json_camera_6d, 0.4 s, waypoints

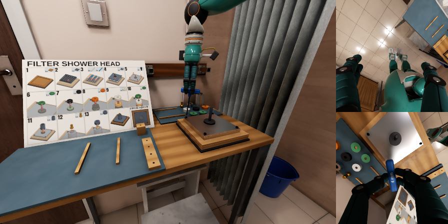R 83 -86 456, -1 93 37, -25 35 -90, 10, tips 0 -14 145, 12 13 146, -12 15 146. L -298 -92 -136, 5 90 42, 59 -37 72, 126, tips 0 75 145, 12 -74 147, -12 -74 147. Base. Head -52 22. Camera 252, 0 -93 -37
{"right": {"position": [0.083, -0.086, 0.456], "rotation": [0.969, 0.104, -0.226, -0.248, 0.352, -0.902], "gripper": 0.010, "thumb": [0.000, -0.014, 0.145], "index": [0.012, 0.013, 0.146], "middle": [-0.012, 0.015, 0.146]}, "left": {"position": [-0.298, -0.092, -0.136], "rotation": [-0.809, -0.215, 0.547, 0.586, -0.369, 0.722], "gripper": 0.126, "thumb": [0.000, 0.075, 0.145], "index": [0.012, -0.074, 0.147], "middle": [-0.012, -0.074, 0.147]}, "base": [0.000, 0.000, 0.000], "head": [-0.900, 0.383]}

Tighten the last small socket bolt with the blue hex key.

{"right": {"position": [0.085, -0.087, 0.461], "rotation": [0.839, -0.189, 0.510, 0.544, 0.323, -0.775], "gripper": 0.000, "thumb": [0.000, 0.005, 0.137], "index": [0.012, 0.001, 0.141], "middle": [-0.012, -0.005, 0.137]}, "left": {"position": [-0.298, -0.093, -0.135], "rotation": [-0.809, -0.215, 0.547, 0.586, -0.369, 0.722], "gripper": 0.126, "thumb": [0.000, 0.075, 0.145], "index": [0.012, -0.074, 0.147], "middle": [-0.012, -0.074, 0.147]}, "base": [0.000, 0.000, 0.000], "head": [-0.899, 0.383]}
